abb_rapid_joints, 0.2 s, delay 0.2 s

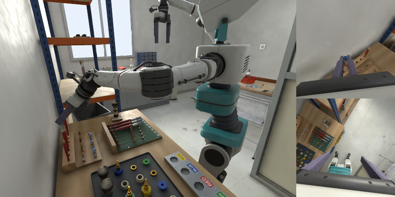R joints 146 -4 -123 44 152 -111 42, 438 -29 1338, 0 0 -100, 0 -100 0, 128. L joints 94 88 -99 93 54 -55 57, 522 656 1011, 55 44 -71, 62 -78 0, 15. Torso joints 399. Base. Camera -148 869 1316, 59 -73 -34, -78 -62 -2
T_ROB_R: MoveAbsJ [146.2,-3.6,-122.8,44.2,151.9,-110.8,42.3], vmax, fine, tool0;
T_ROB_R: g_MoveTo 128.0;
T_ROB_L: MoveAbsJ [93.7,87.9,-99.1,92.7,54.0,-54.8,56.7], vmax, fine, tool0;
T_ROB_L: g_MoveTo 15.3;
Set_torso [398.7];
Set_base [0.0,0.0,0.0];

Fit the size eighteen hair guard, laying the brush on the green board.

T_ROB_R: MoveAbsJ [146.4,-3.3,-122.7,44.4,152.0,-110.8,42.4], vmax, fine, tool0;
T_ROB_L: MoveAbsJ [94.8,89.0,-97.2,93.3,56.4,-56.1,52.0], vmax, fine, tool0;
T_ROB_L: g_MoveTo 0.0;
